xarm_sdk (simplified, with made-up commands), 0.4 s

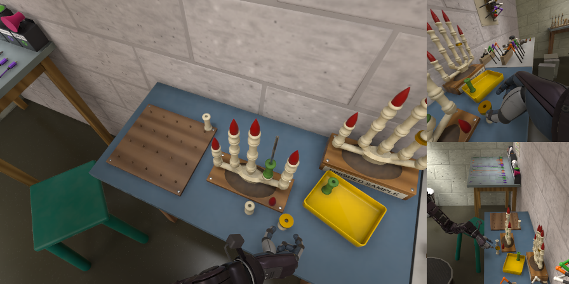R 376 -574 73, 75 -33 -57, -41 -91 0, 23, tips 12 15 104, 12 64 105, 5 37 62, -8 33 56, -18 33 49. Base. Camera 270 -460 672, 51 4 -86, -6 -100 -8
arm.set_servo_cartesian([376.2, -573.6, 73.0, -179.7, -55.0, -24.2])
arm.set_gripper_position(243)
arm.move_thumb(12.2, 14.7, 104.2)
arm.move_index(12.4, 63.9, 105.0)
arm.move_middle(5.3, 36.8, 62.2)
arm.move_ring(-8.2, 33.5, 55.8)
arm.move_little(-17.8, 33.3, 49.4)
base.move(0.0, 0.0, 0.0)

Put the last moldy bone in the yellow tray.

arm.set_servo_cartesian([410.6, -561.8, 88.8, -179.6, -54.9, -27.1])
arm.set_gripper_position(172)
arm.move_thumb(12.2, 16.8, 104.2)
arm.move_index(12.4, 62.7, 105.0)
arm.move_middle(5.2, 36.7, 61.8)
arm.move_ring(-8.2, 33.5, 54.8)
arm.move_little(-18.4, 33.2, 49.0)
base.move(0.0, -0.1, 0.0)
